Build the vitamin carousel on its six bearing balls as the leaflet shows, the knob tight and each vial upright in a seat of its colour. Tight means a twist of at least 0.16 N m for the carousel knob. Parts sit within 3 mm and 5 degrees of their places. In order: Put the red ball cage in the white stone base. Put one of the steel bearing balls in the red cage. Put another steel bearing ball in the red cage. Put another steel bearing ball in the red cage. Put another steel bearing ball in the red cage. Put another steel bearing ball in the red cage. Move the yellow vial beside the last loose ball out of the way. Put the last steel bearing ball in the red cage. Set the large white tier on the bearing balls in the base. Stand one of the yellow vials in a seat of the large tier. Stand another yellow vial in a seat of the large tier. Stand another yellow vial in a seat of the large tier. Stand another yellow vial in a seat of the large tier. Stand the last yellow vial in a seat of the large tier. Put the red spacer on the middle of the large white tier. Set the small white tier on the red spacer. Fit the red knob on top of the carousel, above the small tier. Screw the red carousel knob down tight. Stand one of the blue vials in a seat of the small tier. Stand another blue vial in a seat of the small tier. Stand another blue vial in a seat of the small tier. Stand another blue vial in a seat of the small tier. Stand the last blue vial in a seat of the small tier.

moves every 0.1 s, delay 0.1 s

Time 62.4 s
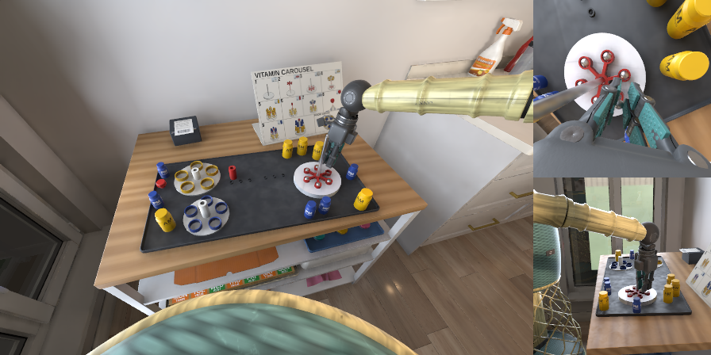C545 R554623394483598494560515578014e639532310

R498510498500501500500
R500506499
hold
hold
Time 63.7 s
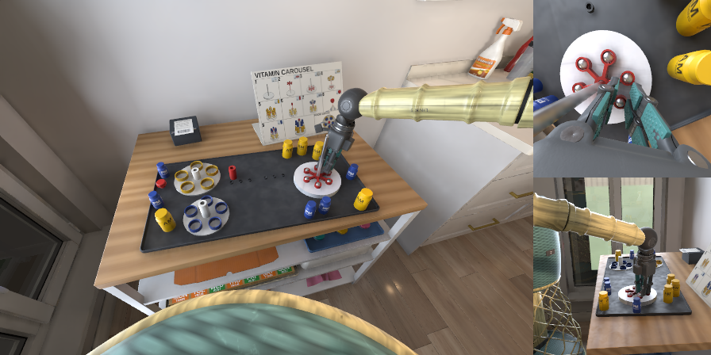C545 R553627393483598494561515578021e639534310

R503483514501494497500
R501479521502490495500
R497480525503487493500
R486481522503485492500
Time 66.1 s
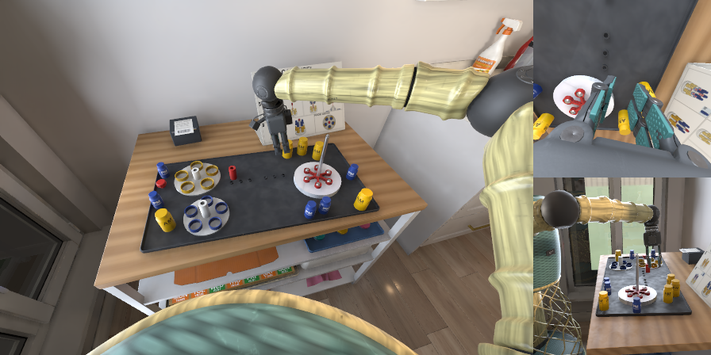C545 R510611401521597514488488599033e605541335

R458500494503485492500
R459499494503485493500e464494509
R460499493503485493500e464495508
R459499493503485493500e462494507
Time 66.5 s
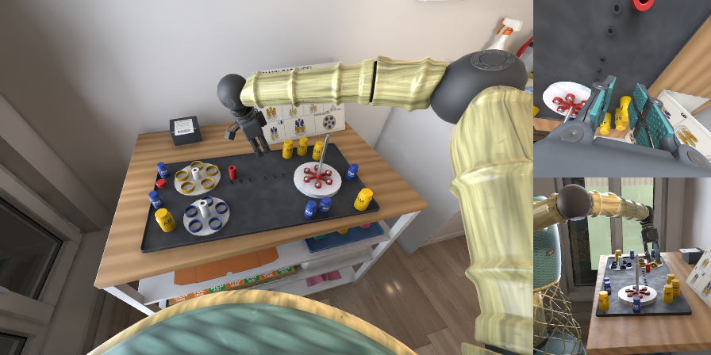C545 R490611398529592525462487592033e584536340

R458499493503485493500
R459500494503485493500
R460501494504485493500
R459502494504485493500
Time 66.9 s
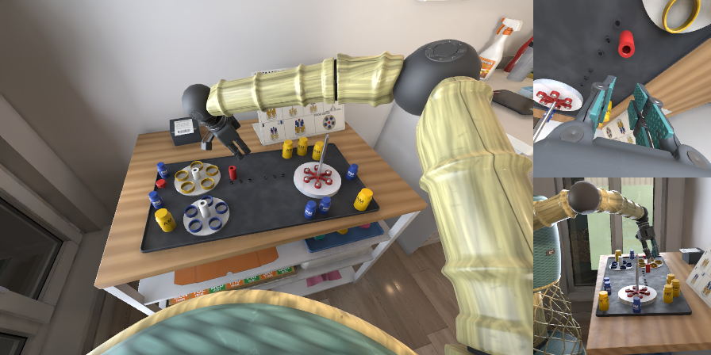C545 R472611394532587537441488580033e566533342

R459503494503484493500
R460505494503485492500
R461507494504485492500
R460508494504485493500
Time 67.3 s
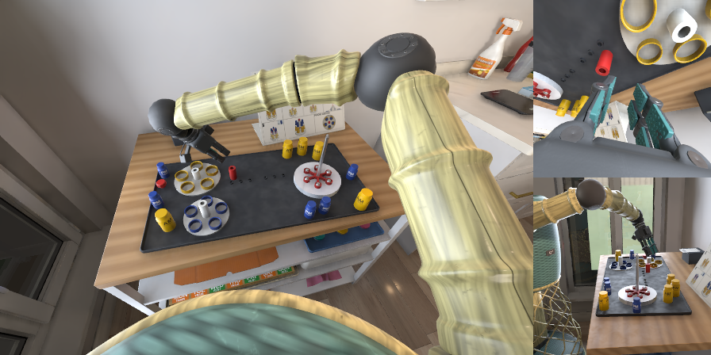C545 R454614392532581549423493563033e548531341

R461510493503485493500e466507499
R464510494503486494500e472514501
R472508496502489495500e480516502
R482505497502492497500e489514503
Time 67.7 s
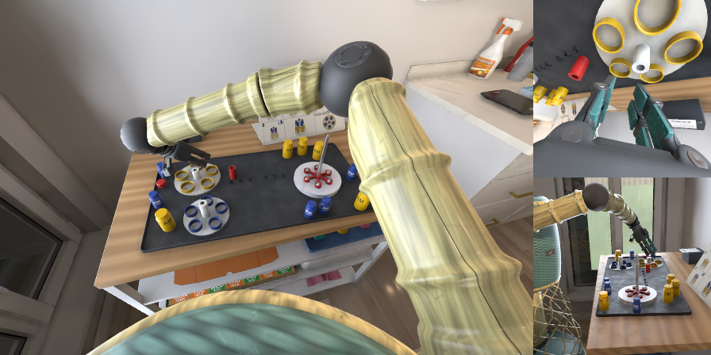C545 R438617389530576558411499546033e535536341

R492502498e496508502
R498501499e500503501
R500500500500500500500
hold
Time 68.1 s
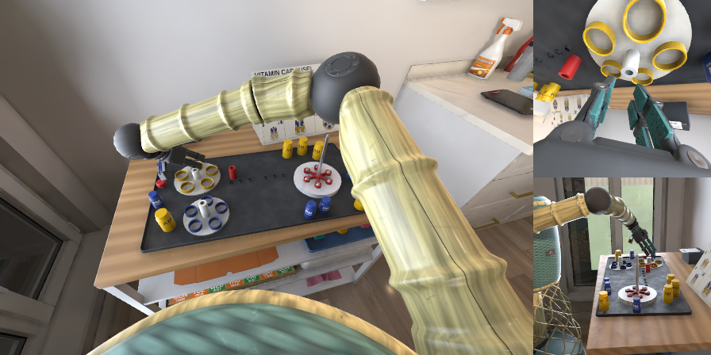C545 R436618389528575560410500543033e534538342

hold
R500508501
R500517501500500501500
R500521501
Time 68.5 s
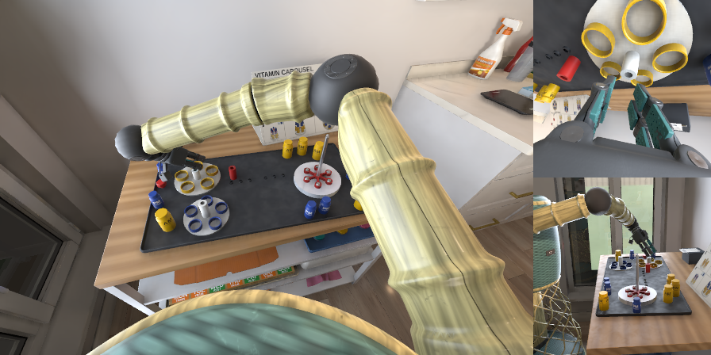C545 R436621389528575560410500543033e534539342

R500519500
R499516499e501515504
R500512500e503518505
R501508500
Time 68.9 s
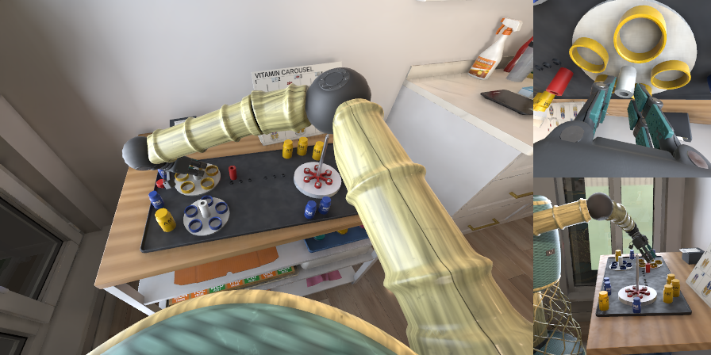C545 R436629389528575560410499543033e533545344

R500502500
hold
R500500500500500500481
hold
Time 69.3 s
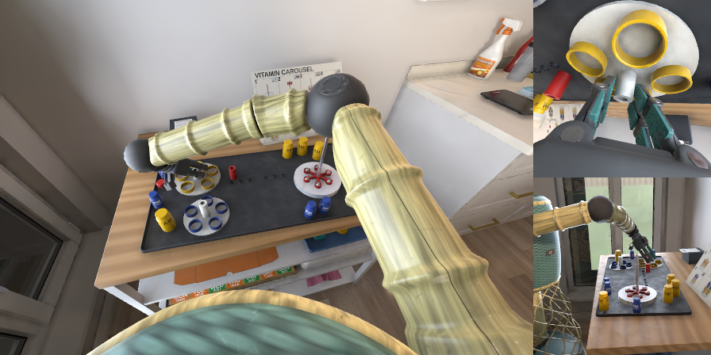C545 R436630389528575560410499543032e534547344

hold
hold
hold
hold
R505485499
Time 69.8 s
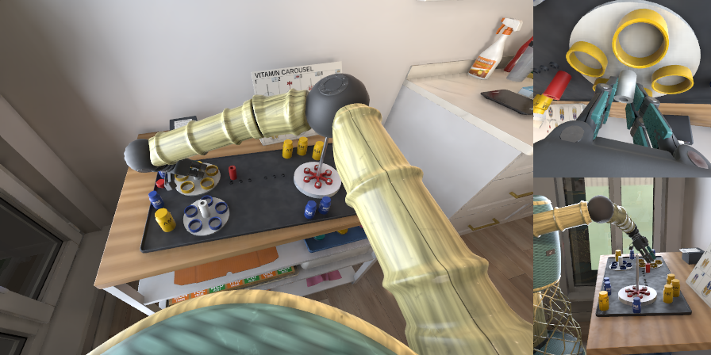C545 R436630389528575560410499543025e534547344

R511470499
R521461499
R529459500
R532458500499501500500e536476496
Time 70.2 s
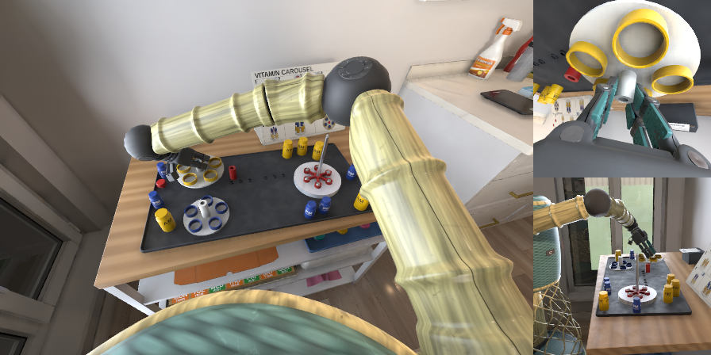C545 R444615389527575560410499543025e544537343

R533458499e536478495
R533458499e534476492
R533458499e533476490
R533458499500501500500e533477489
